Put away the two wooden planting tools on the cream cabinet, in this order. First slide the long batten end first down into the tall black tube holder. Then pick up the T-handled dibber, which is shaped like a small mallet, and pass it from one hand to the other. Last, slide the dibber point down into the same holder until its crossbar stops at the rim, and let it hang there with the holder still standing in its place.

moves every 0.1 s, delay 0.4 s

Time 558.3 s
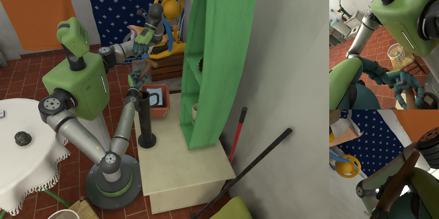C547 R471687491562477575424506564017t514529624i523558625m505564626r490543556l478542551e445702355 L473653491499600498564503576050t515486624i524420626m507420625r490460567l479461559e488668564

R500503490505499493500 L505503497494497505500
R499503491505499493500 L504502496493497505500
R499503490504499493500e491509496 L504502496492497505500
R500503490504499494500e491507496 L504503496493497505500
R500503491505499494500 L504503496493497505500
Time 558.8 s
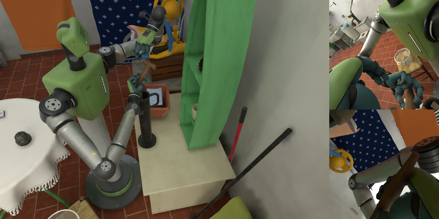C547 R471688485557463574423508563017t514529624i523558625m505564626r490543556l478542551e439711353 L474654489492599488561514578050t515486624i524420626m507420625r490460567l479461559e485672567

R500503491505499494500 L504503496493497505500e490505510
R500503490505499493500 L504503496494497504500e490504510
R500503490505499493500 L503502496494498504500
R500503491505499494500 L503502497495499504500
R499502491504499494500 L503502498496498503500
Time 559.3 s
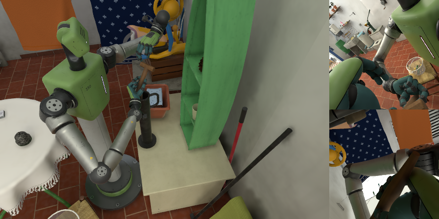C547 R471689480550450571423512563017t514529624i523558625m505564626r490543556l478542551e433717351 L476655486483595474554530578050t515486624i524420626m507420625r490460567l479461559e481676572

R500502490504499494500 L502501498497498502500
R500502492504499495500 L501501499498499501500
R500502494503499496500 L501501499498500501500
R500501497502499497500
Rt498510497i500498499m501490496
